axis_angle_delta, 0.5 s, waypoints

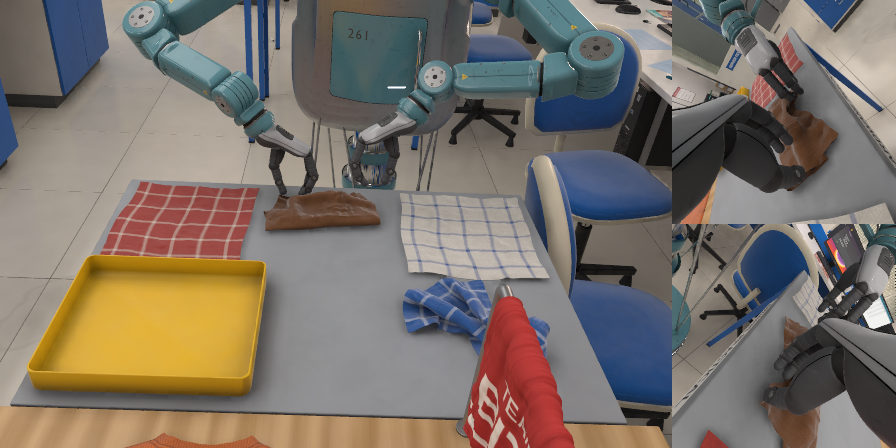R 370 -137 26, 19 7 -98, -12 99 5, 25, tips 15 27 124, 21 67 126, 4 65 126. L 363 26 67, 25 1 -97, -33 94 -7, 30, tips 15 -24 124, 21 -69 125, 4 -69 125. Base. Camera 1446 62 685, -82 -8 -56, -13 99 5

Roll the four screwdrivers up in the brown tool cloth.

right position: 0.4 -0.5 0.3; rotation: -0.32 0.92 0.24 5.0; gripper: 2.7; thumb: 0.0 -0.1 0.0; index: 0.0 0.0 0.0; middle: 0.1 0.2 0.0
left position: -1.1 -2.9 -1.8; rotation: -0.21 0.82 0.54 7.9; gripper: 3.0; thumb: 0.0 0.0 0.0; index: 0.0 0.0 0.0; middle: 0.0 0.0 0.0
base: 0.0 0.0 0.0
